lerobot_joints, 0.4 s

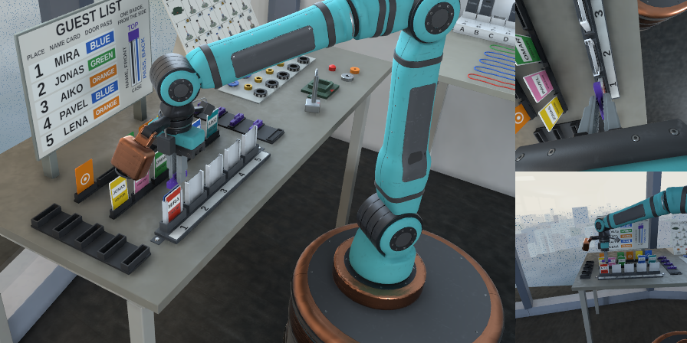R joints -46 -1 106 0 75 -39, 465 414 909, 0 -1 -100, -100 9 0, 9. Camera -102 1331 1666, 32 -76 -57, -91 -42 6
{"j1.pos": -45.8, "j2.pos": -1.0, "j3.pos": 106.2, "j4.pos": -0.2, "j5.pos": 74.9, "j6.pos": -39.2, "grip.pos": 8}

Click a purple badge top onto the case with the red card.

{"j1.pos": -46.8, "j2.pos": 0.5, "j3.pos": 105.3, "j4.pos": 0.0, "j5.pos": 74.1, "j6.pos": -38.2, "grip.pos": 0}
